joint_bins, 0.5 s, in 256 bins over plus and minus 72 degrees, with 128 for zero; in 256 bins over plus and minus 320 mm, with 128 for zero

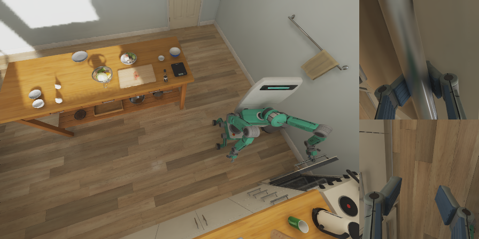R joints 144 -1 0 131 -9 14 -84, 466 -273 629, 45 4 -89, -89 -7 -46, 46. L joints 138 21 -41 112 -41 54 -61, 524 651 716, 88 22 -42, 41 10 91, 4. Torso joints 15. Base. Camera 526 -952 2128, -37 5 -93, 4 100 4

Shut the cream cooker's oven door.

128 128 128 128 128 128 128 101 120 130 138 95 119 104 147 0 128 128 128 128
